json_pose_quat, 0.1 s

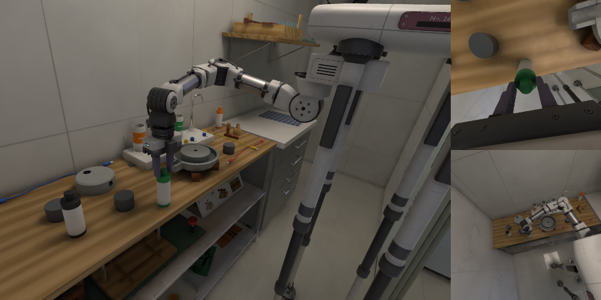R 517 424 933, 0 0 -100, -3 -100 0, 37. Base. Camera 24 861 1325, 48 -77 -43, -82 -57 10
{"arm": {"position": [0.517, 0.424, 0.933], "rotation": [0.001, -1.000, 0.015, -0.001], "gripper": 0.037}, "base": [0.000, 0.000, 0.000]}

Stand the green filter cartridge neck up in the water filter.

{"arm": {"gripper": 0.006}}
